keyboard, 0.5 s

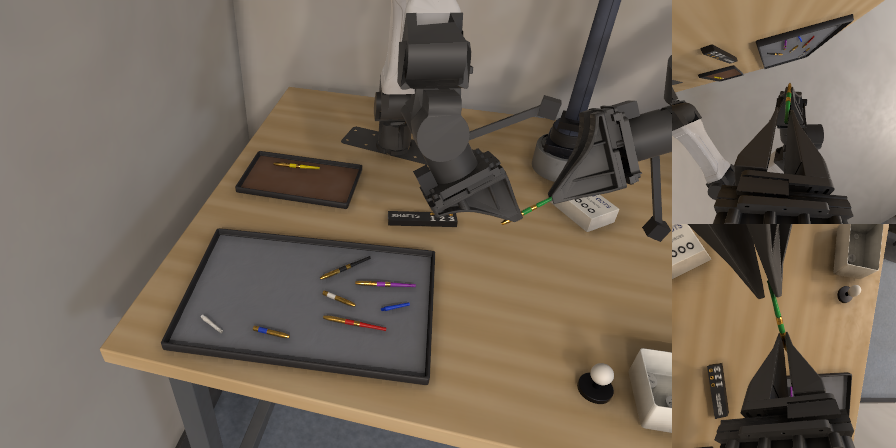R 233 476 590, 48 85 -24, 5 -30 -95, 6. L 292 459 602, -95 31 -6, -10 -45 -89, 16. Camera 1398, 0 64 77, 100 0 0

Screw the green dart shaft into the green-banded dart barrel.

R> x5 L> a2 r3 w1 i48 q29 j10
